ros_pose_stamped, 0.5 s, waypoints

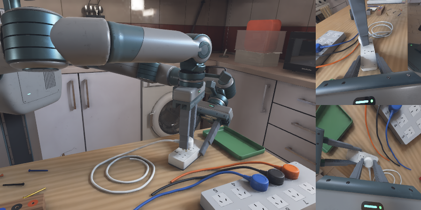R 721 -102 72, 0 0 -100, -18 -98 0, 36. L 736 -47 22, -30 -73 -61, -93 38 0, 55. Camera 791 -654 374, -26 91 -34, 96 29 2
right_pose: {position: {x: 0.7206, y: -0.1018, z: 0.0717}, orientation: {x: 0.996, y: -0.088, z: 0.002, w: 0.002}}
right_gripper: {position: 0.0364}
left_pose: {position: {x: 0.7361, y: -0.0472, z: 0.0219}, orientation: {x: 0.501, y: -0.745, z: 0.246, w: 0.366}}
left_gripper: {position: 0.0546}

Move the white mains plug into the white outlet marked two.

right_pose: {position: {x: 0.7150, y: -0.1178, z: 0.0663}, orientation: {x: 0.996, y: -0.085, z: 0.001, w: 0.002}}
right_gripper: {position: 0.0264}
left_pose: {position: {x: 0.7357, y: -0.0470, z: 0.0074}, orientation: {x: 0.504, y: -0.749, z: 0.239, w: 0.358}}
left_gripper: {position: 0.0447}
